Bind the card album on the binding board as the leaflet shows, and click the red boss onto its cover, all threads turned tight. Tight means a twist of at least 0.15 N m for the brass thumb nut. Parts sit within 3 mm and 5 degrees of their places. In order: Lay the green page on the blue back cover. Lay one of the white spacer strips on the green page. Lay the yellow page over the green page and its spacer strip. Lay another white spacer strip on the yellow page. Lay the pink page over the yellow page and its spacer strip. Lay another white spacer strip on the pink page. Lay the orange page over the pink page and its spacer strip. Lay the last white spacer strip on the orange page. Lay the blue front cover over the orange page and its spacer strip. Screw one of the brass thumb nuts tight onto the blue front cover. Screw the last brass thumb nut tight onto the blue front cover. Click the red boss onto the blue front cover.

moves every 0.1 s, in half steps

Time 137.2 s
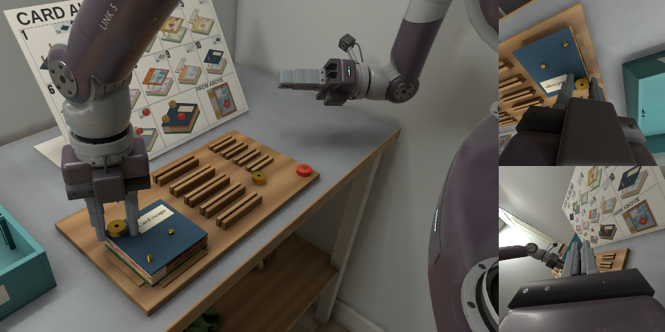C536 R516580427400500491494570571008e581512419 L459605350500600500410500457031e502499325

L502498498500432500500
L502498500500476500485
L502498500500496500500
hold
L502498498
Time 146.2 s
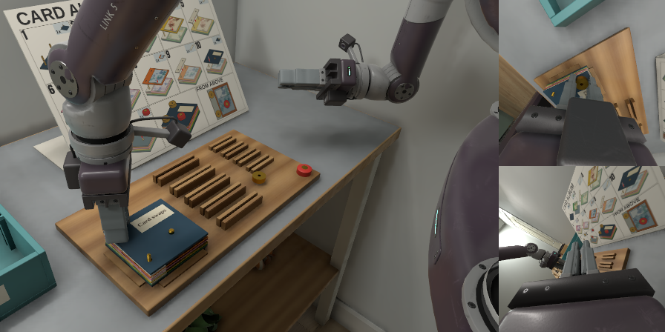C536 R516580427400500491494570571008e581512419 L459605350500600500492500600023e502499325

L500498500500618500500
L502498500500618500500
L502498500498618502500
L502498500498618502500
L500498500498618500500
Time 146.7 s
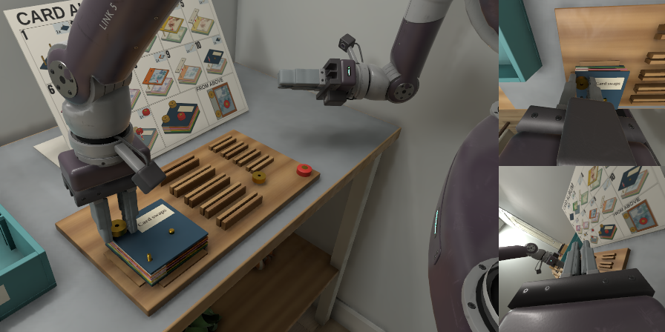C536 R516580427400500491494570571008e581512419 L459605350500600500585500552023e502499325

L500498500500620500500
L502498500500620500500
L502498500500618502500
L502498500500618502500
L502498500500618500500
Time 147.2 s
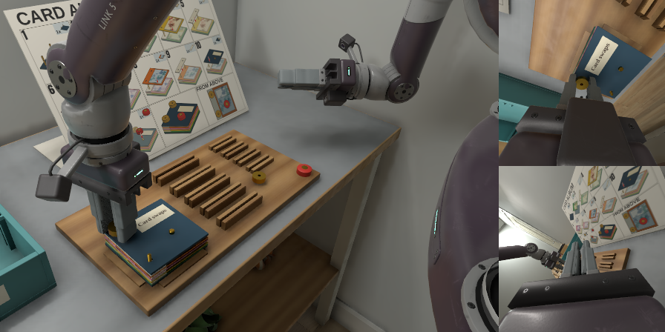C536 R516580427400500491494570571008e581512419 L459605350500600500584500446023e502499325

L502498500500618500500
L502498500500618500500
L502498500500618500500
L502498500500618500500
L502498500500592502500
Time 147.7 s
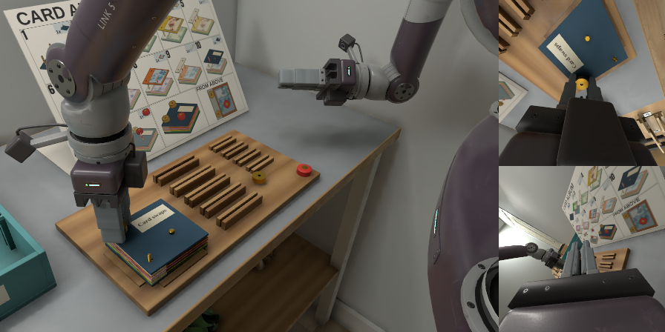C536 R516580427400500491494570571008e581512419 L459605350501600499490499401023e502499325

L502498500502546502500
hold
hold
hold
L502498500500498500510
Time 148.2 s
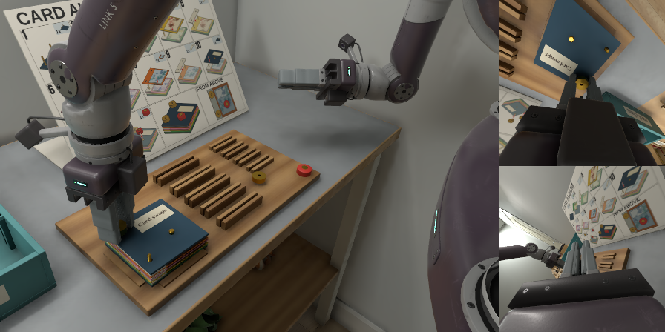C536 R516580427400500491494570571008e581512419 L459605350500600500470500405023e502499325

L502498500500498500507
L502498498
hold
L502500498500474500500
L502500498502428500500
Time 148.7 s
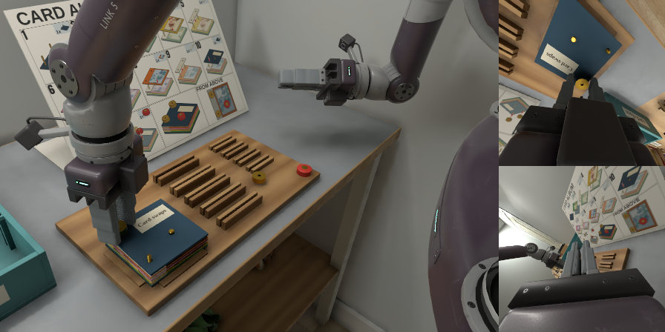C536 R516580427400500491494570571008e581512419 L459605350500600500478500402030e502499325

L502500498502394500500
L500498498500382500500
L500498500500382500500
L500498500502382500500
L502500498502382500500
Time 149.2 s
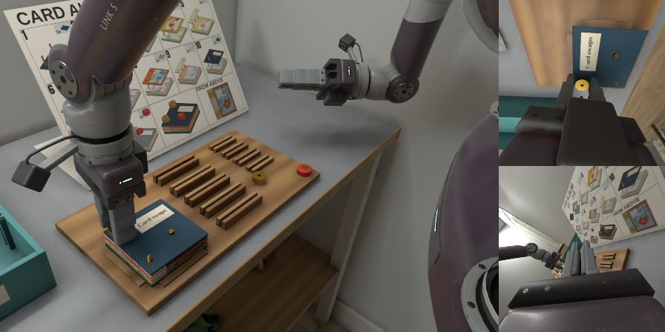C536 R516580427400500491494570571008e581512419 L459605350500600500574500433030e502499325

L502498498500382500500
L502498498500382500500
L500498498500382500500
L500498498502382500500
L502498498502382500500
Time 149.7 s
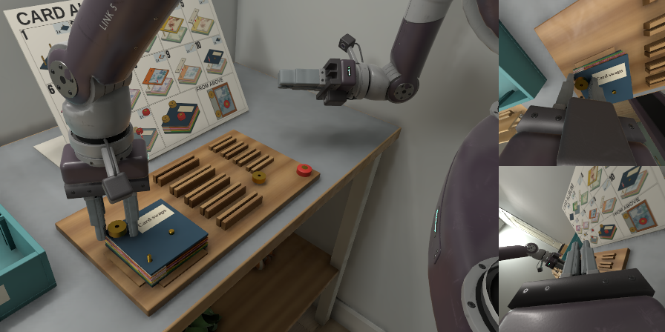C536 R516580427400500491494570571008e581512419 L459605350500600500593500536030e502499325

L502498498500382500500
L502498500500382500500
L500500500502382500500
L500500498502382500500
L502498498500382500500
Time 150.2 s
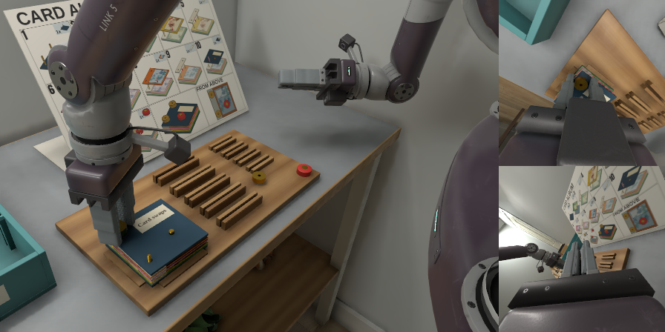C536 R516580427400500491494570571008e581512419 L459605350500600500510500600030e502499325

L502498498500382500500
L502498498502382500500
L500498498502382502500
L500498498500382500500
L502498500500380500500
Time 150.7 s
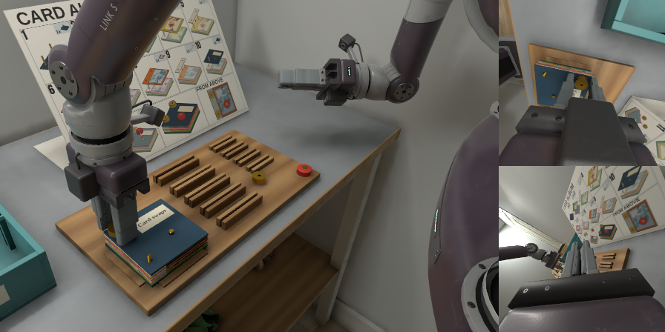C536 R516580427400500491494570571008e581512419 L459605350500600500415500553030e502499325

L502498500502380500500
L502498498502382502500
L500498498500382502500
L500498498500382500500
L502498498502410500500
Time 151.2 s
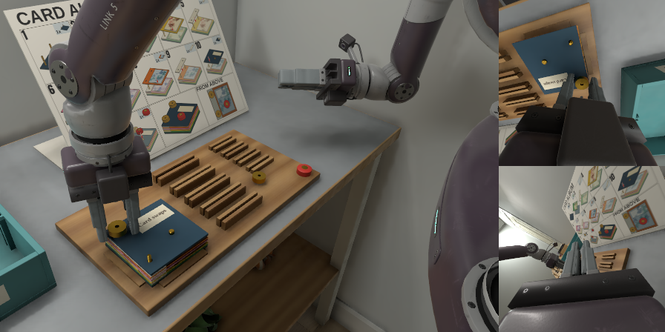C536 R516580427400500491494570571008e581512419 L459605350500600500415500448030e502499325

L502498498502456500500
L502498498500488500486
hold
L502500500
hold
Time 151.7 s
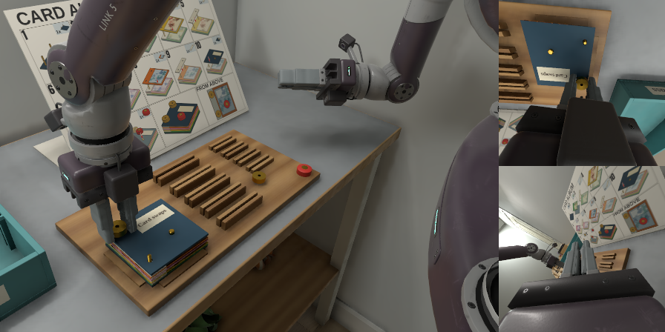C536 R516580427400500491494570571008e581512419 L459605350500600500427500432022e502499325

L502500500500528500491
L502500500500574500500
L502500500498606500500
L502500500498618500500
L502500500500620500500
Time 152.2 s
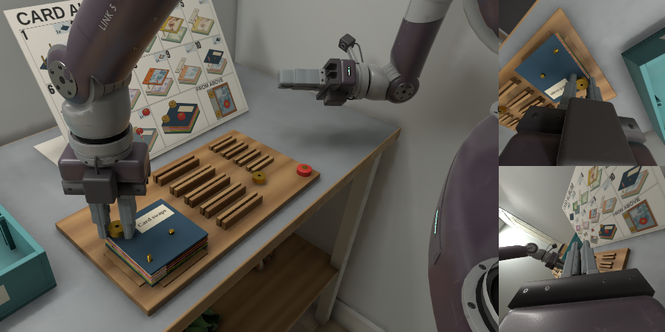C536 R516580427400500491494570571008e581512419 L459605350500600500400500505022e502499325

L502500500500620500500
L502498500500620500500
L502498500500618500500
L502498500500618500500
L502498500498618500500
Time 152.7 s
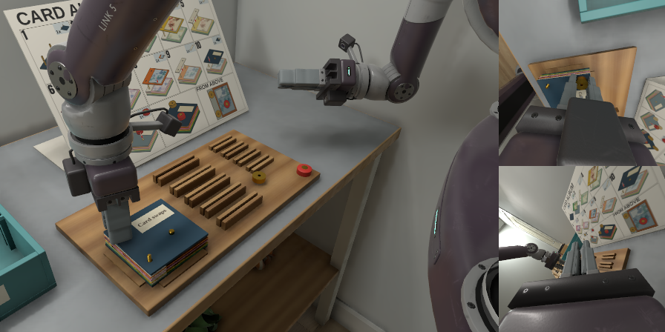C536 R516580427400500491494570571008e581512419 L459605350500600500460500592022e502499325

L502498500498618500500
L502500500500618500500
L502500500500618500500
L502498500498618500500
L502498500498618502500
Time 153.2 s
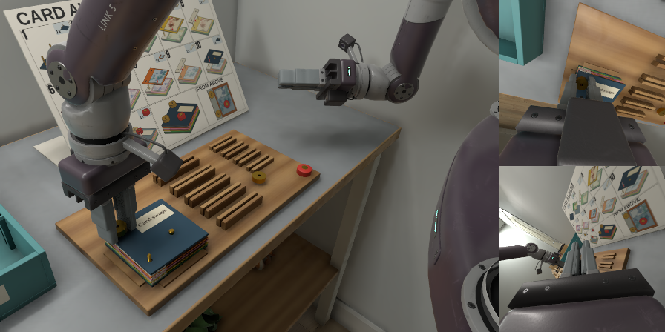C536 R516580427400500491494570571008e581512419 L459605350500600500564500577022e502499325

L502498500500618502500
L502500500498618500500
L502500500498620500500
L502500500500620500500
L502500500500618500500
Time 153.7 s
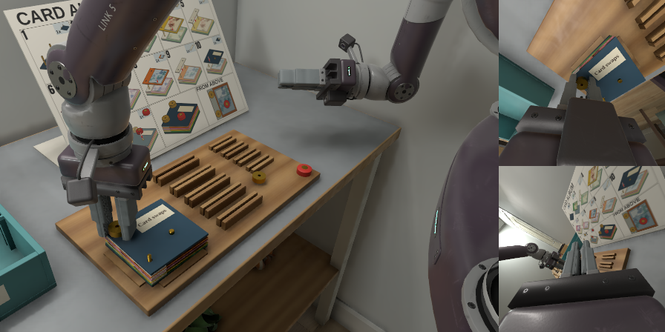C536 R516580427400500491494570571008e581512419 L459605350501600500597499477022e502499325

L502498500500618502500
L502498500500618502500
L502498500500618502500
L502498500500618500500
L502498500500618500500
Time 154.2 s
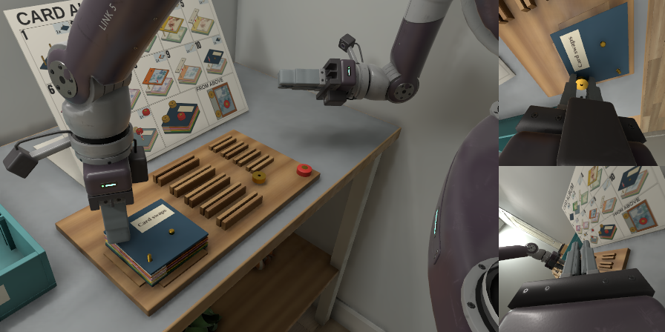C536 R516580427400500491494570571008e581512419 L459605350500600500523499403022e502499325

L502498500500618500500
L502498500500592500500
L502498500500546500500
hold
hold
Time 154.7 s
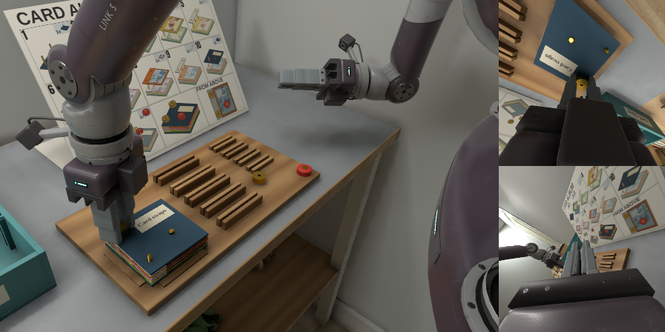C536 R516580427400500491494570571008e581512419 L459605350500600500470500405022e502499325

L502498500500498500510
L502498500500498500509
hold
hold
L500498498502492500500
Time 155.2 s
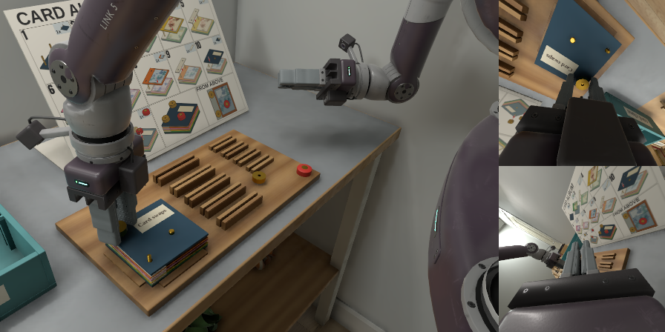C536 R516580427400500491494570571008e581512419 L459605350500600500471500404031e502499325

L500500498502452502500
L500500498500408502500
L502500498500388500500
L502500498502384500500
L502498498502382500500
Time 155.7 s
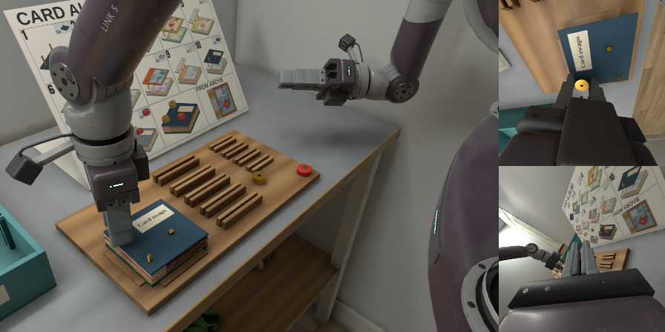C536 R516580427400500491494570571008e581512419 L459605350500600500556500417031e502499325

L500498498500384500500
L500498498500384500500
L502498500500384500500
L502498500502384500500
L500498498502384500500
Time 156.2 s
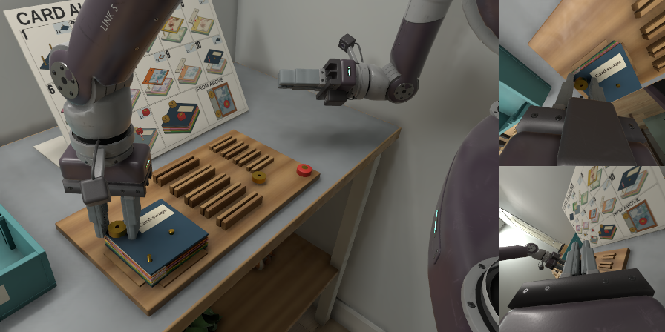C536 R516580427400500491494570571008e581512419 L459605350500600500599500511031e502499325

L500498498500382500500
L502500498500382500500
L502500498502384500500
L502498498502384500500
L500498498500384500500
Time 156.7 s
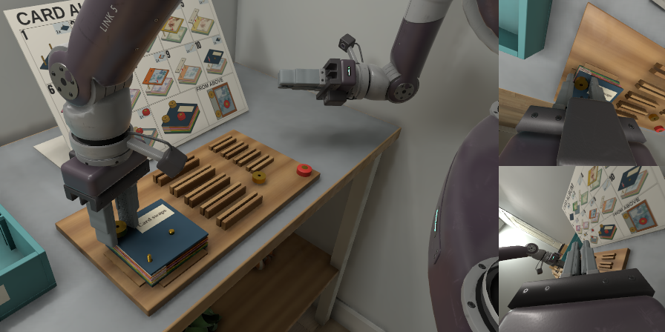C536 R516580427400500491494570571008e581512419 L459605350500600500535500594031e502499325

L500498498500384500500
L502498500502384500500
L502498500502384502500
L502498498500384500500
L502498498500382500500
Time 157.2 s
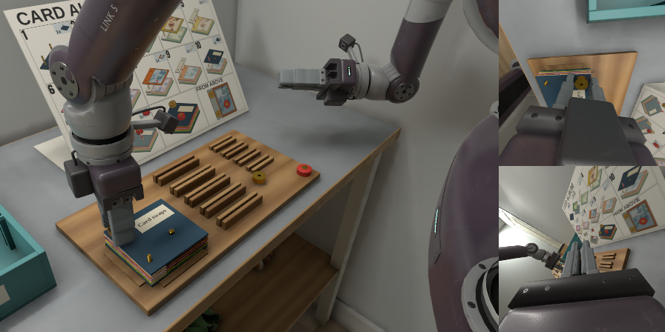C536 R516580427400500491494570571008e581512419 L459605350500600500434501575031e502499325

L500498498502382500500
L500498498502384502500
L500498498500384500500
L502498500500392500500
L502498498502432500500
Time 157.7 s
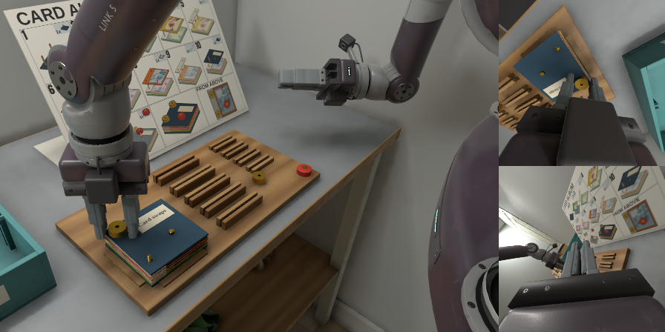C536 R516580427400500491494570571008e581512419 L459605350500600500402500482031e502499325

L502498498502476502469
hold
hold
hold
L502500500500508500500
L502500500498548500500
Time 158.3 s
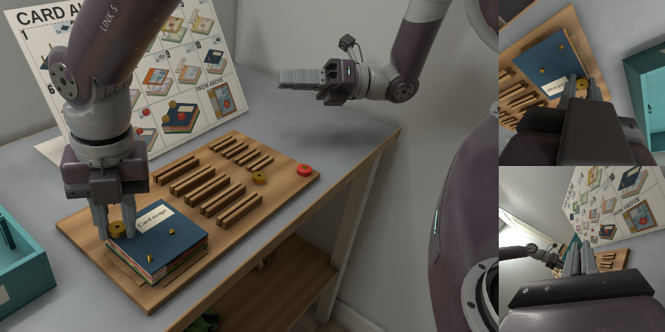C536 R516580427400500491494570571008e581512419 L459605350500600500402500480023e502499325

L502500500498592500500
L502500500500612500500
L502498500500616500500
L502498498500616500500
L502498498498616500500
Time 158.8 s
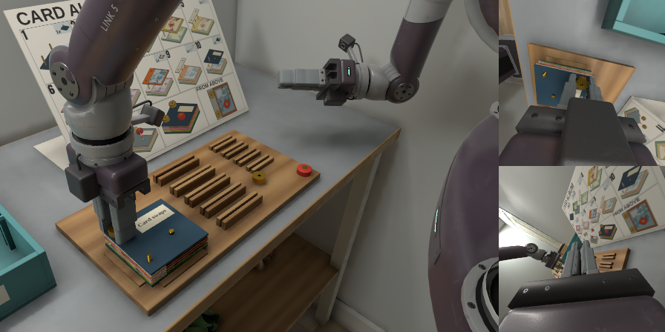C536 R516580427400500491494570571008e581512419 L459605350500600500428500570023e502499325

L502498500498616500500
L502498500498616500500
L500500500498616500500
L500500500498616500500
L500500500498616500500
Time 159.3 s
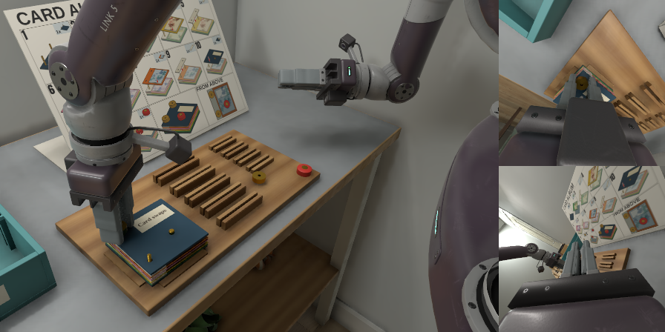C536 R516579427400500491494570571008e581512419 L459605350500600500528500596023e502499325

L500500500498616500500
L502500500498616500500
L502500500498616502500
L502498500500618502500
L502498500500618500500
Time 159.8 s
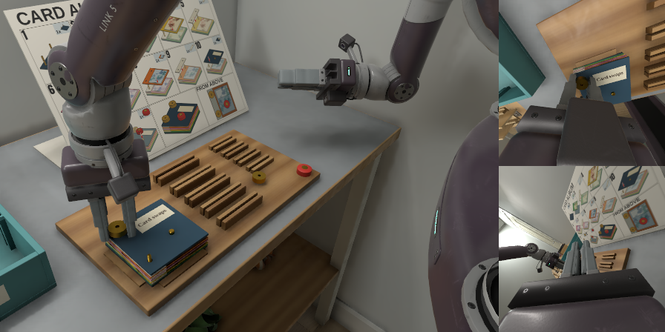C536 R516580427400500491494570571008e581512419 L459605350500600500598500521023e502499325

L502498500498618500500
L502498500498610500500
L502498498500570500500
L500498498
hold
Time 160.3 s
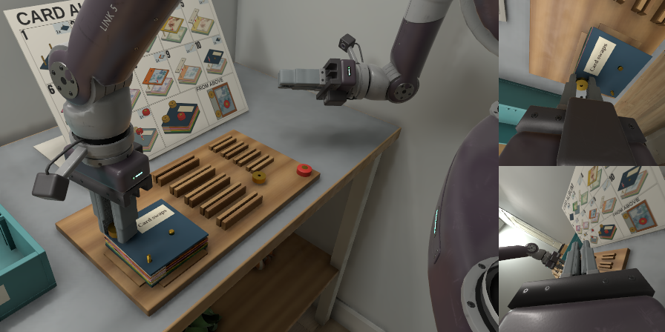C536 R516580427400500491494570571008e581512419 L459605350500600500586499450022e502499325

hold
L500498498500502502514
hold
hold
hold
L502498498
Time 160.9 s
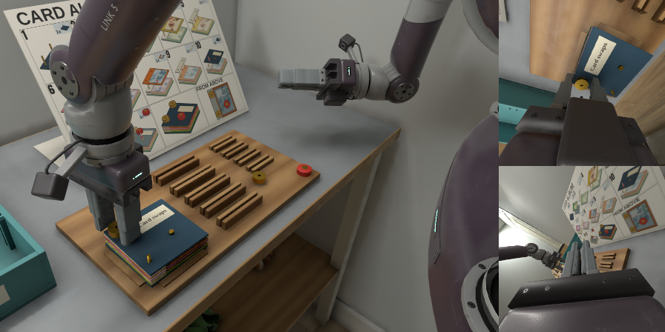C536 R516580427400500491494570571008e581512419 L459605350500600500586500449036e502499325

L502494498
L508486503500498500504
L517476513500494500500
L538472531500488500500
L562478551502480500500
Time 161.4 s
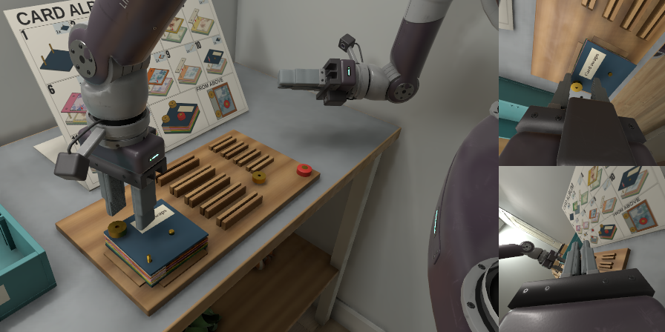C536 R516580427400500491494570571008e581512419 L465600355499600500589500455040e506496327

L581488569502474498500
L590494577500472498500
L594498580500470498500
L596498580502470500500
L594500578502470500500
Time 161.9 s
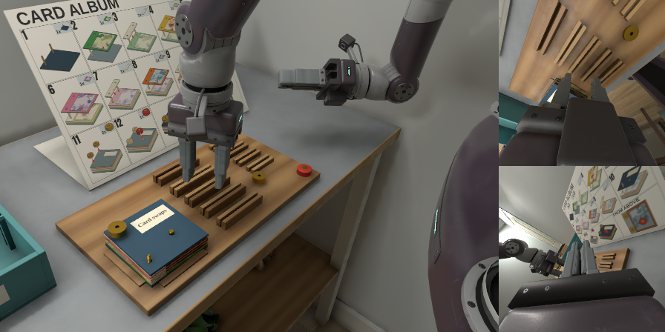C536 R516580427400500491494570571008e581512419 L489600376499600499598501480040e519492337

L590502575502472498500
L581512569502474498500
L568522556502480498500
L549526540502486498500
L534522527502492498500
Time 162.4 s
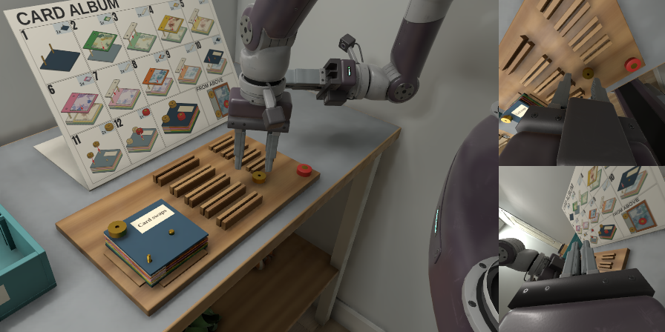C536 R516580427400500491494570571008e581512419 L507604391499600499600501499040e529496348

L519514516502496498500
L507504507
hold
L500498496500500500500
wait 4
L500500498
hold
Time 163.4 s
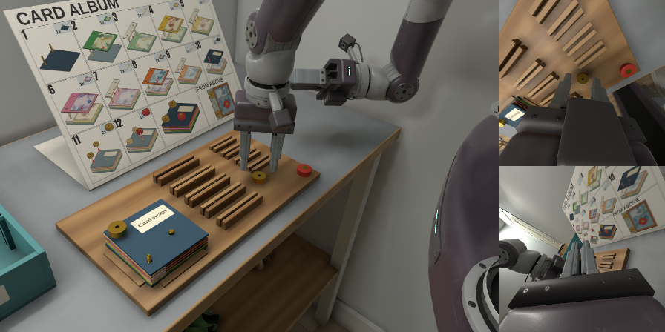C536 R516580427400500491494570571008e581512419 L508606393500600500600500500040e530498350

hold
hold
L502512494
L505526490
L505528490
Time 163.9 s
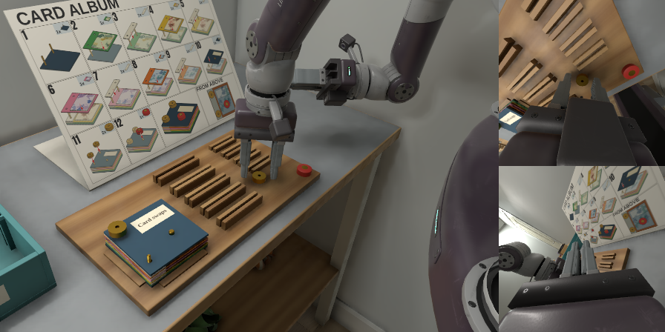C536 R516580427400500491494570571008e581512419 L509610392500600499600500500040e529500350

L502520496
L502510498
hold
hold
L500498498500500500460
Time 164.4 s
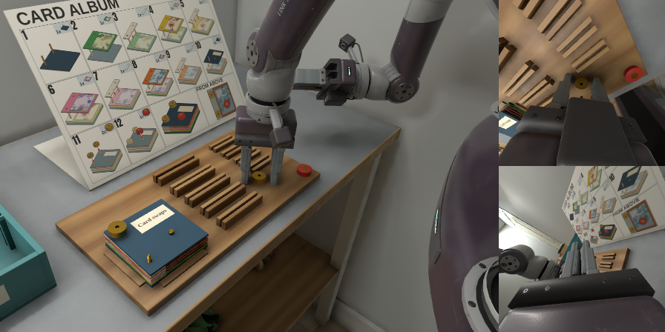C536 R516580427400500491494570571008e581512419 L509612392500600500600500500040e529501351

hold
hold
hold
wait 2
L500488498500498500500
L500478496500492500500
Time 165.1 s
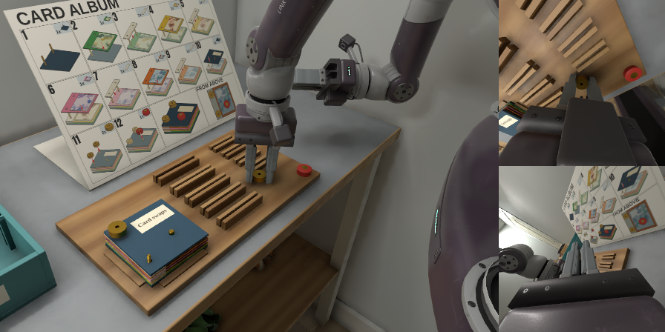C536 R516580427400500491494570571008e581512419 L509610392500600500600500502024e529501351

L498468494500472500500
L496464494502448500500
L495466492502424500500
L495470488500408500500
L491472483500402500500
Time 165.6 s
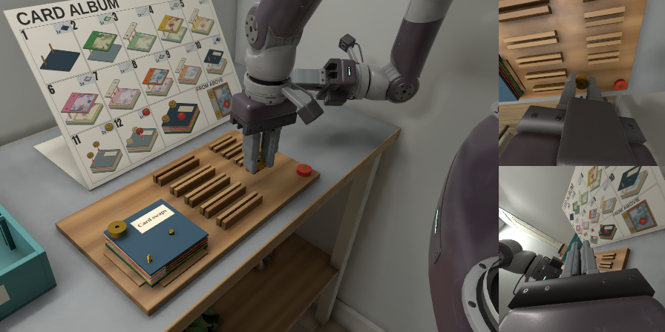C536 R516580427400500491494570571008e581512419 L507602390500600500580500561024e530495347

L486474477500400500500
L475480460500400498500
L466486445502400500500
L461490437500400500500
L457490434500398500500
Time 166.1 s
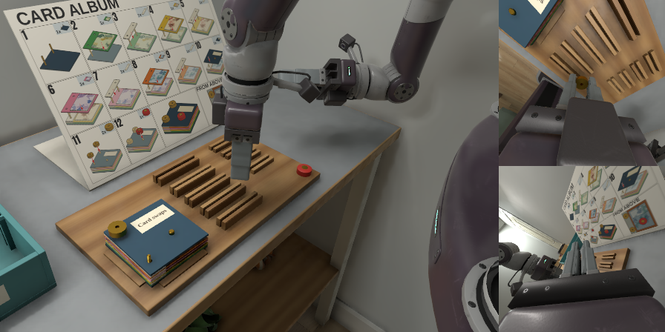C536 R516580427400500491494570571008e581512419 L499598377500600500498500600024e526490340

L457490432500398500500
L457490432500400500500
L457490432500400500500
L457492432498398500500
L457492432498398502500
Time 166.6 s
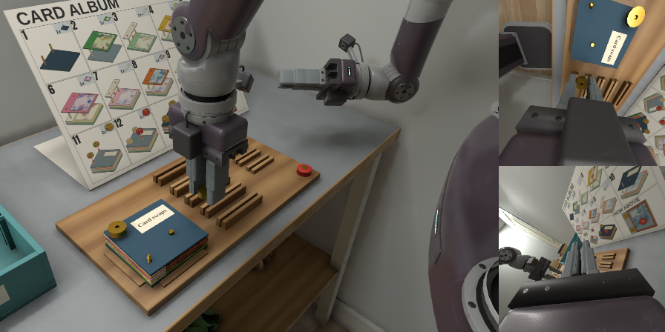C536 R516580427400500491494570571008e581512419 L487596360501600500417500556024e521486329

L459494435498400502500
L461494437500400500500
L461496439500400500500
L461498439500402502500
L462500443498408502500
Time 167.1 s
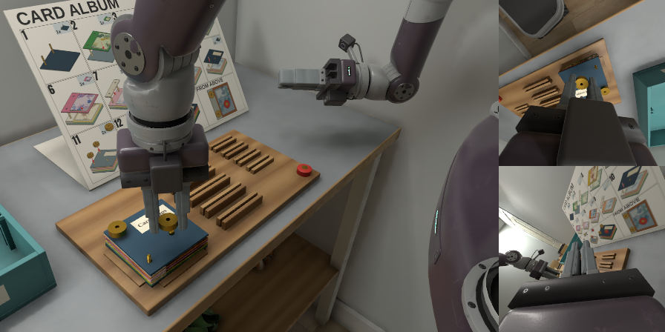C536 R516580427400500491494570571008e581512419 L476595343500600500406500467024e515485320

L472498454498426500500
L480498468500448500500
L489498483500474502500
hold
hold
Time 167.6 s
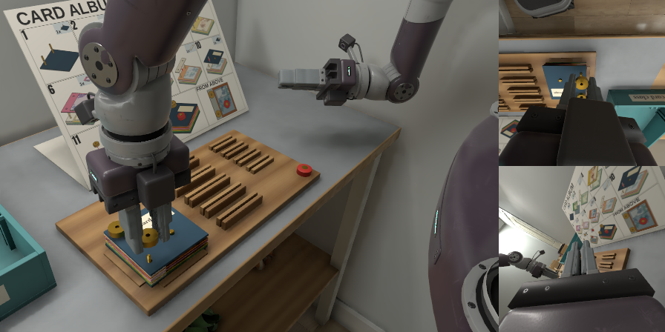C536 R516580427400500491494570571008e581512419 L472595338500600500421500438024e513485317

L502498500500500500500
hold
L502502500
L498514504
L495526508
L498528506
